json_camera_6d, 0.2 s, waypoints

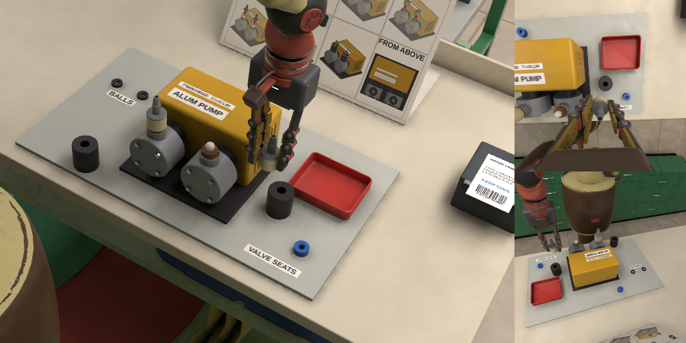R 21 -29 1316, -11 69 71, 86 43 -29, 30. Camera 1880, 9 -69 -72
{"arm": {"position": [0.021, -0.029, 1.316], "rotation": [0.506, -0.577, 0.640, 0.856, 0.429, -0.289], "gripper": 0.030}}

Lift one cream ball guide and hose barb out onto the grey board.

{"arm": {"position": [0.063, 0.006, 1.330], "rotation": [0.506, -0.582, 0.636, 0.857, 0.420, -0.298], "gripper": 0.022}}
